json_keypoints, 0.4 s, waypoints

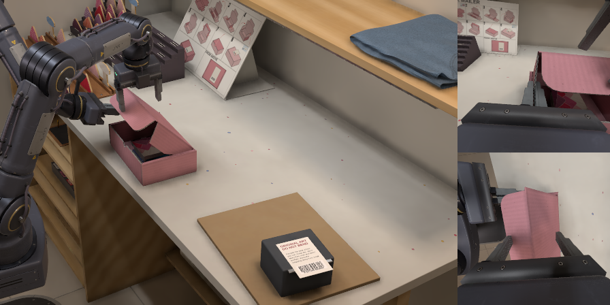R 481 7 178, 10 18 -98, 100 0 10, 91. L 466 106 106, 96 1 -29, 1 -100 0, 3. Base. Camera -94 -1588 1043, 40 76 -52, 89 -46 2
{"right": {"points": [469.2, -14.5, 295.6, 425.5, 6.5, 172.5, 536.4, 6.6, 183.6]}, "left": {"points": [351.4, 104.3, 141.3, 466.3, 94.3, 106.3, 466.0, 116.8, 106.2]}, "base": [0.0, 0.0, 0.000]}

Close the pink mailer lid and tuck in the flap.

{"right": {"points": [462.6, -14.5, 314.9, 419.5, 6.7, 191.6, 530.2, 6.6, 203.1]}, "left": {"points": [351.1, 105.0, 140.8, 466.0, 93.6, 105.9, 465.8, 117.7, 105.7]}, "base": [0.2, -0.2, 0.000]}
